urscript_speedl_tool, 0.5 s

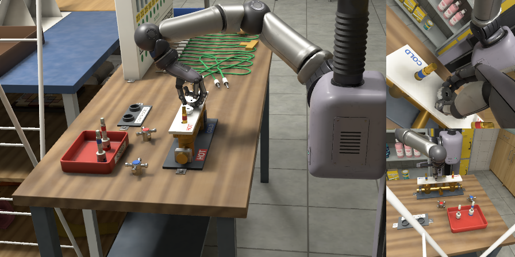R -38 583 1341, 0 100 -1, 97 -1 -25, 22, tips 12 22 105, 20 56 106, 5 56 106, -8 33 55. Base. Camera 1495, -3 44 90, 100 6 0

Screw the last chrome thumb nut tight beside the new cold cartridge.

speedl(in_tool([0.001, -0.001, 0.000, 0.01, 0.01, 0.45]), a=5)
rq_move(240)
set_thumb([0.002, 0.016, -0.004])
set_index([-0.001, -0.012, -0.003])
set_middle([0.000, -0.008, -0.003])
set_ring([0.000, 0.000, -0.009])
set_base([0.000, 0.000, 0.000])
